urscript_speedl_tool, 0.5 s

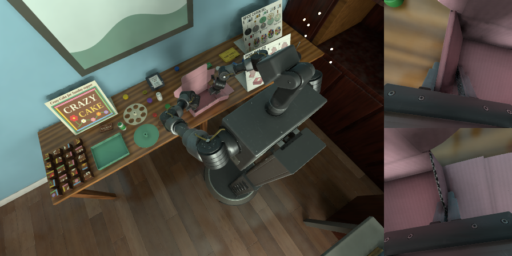R 92 1202 849, -21 93 29, 82 1 57, 3. L -89 1191 711, -22 92 32, 83 1 56, 34. Base. Camera 1219, -5 91 41, 100 6 0

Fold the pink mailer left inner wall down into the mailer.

speedl(in_tool([0.000, 0.000, 0.000, 0.00, 0.00, 0.00]), a=5) # right
rq_move(244) # right
speedl(in_tool([0.001, 0.000, -0.001, -0.01, 0.00, 0.00]), a=5) # left
rq_move(204) # left
set_base([0.000, 0.000, 0.000])
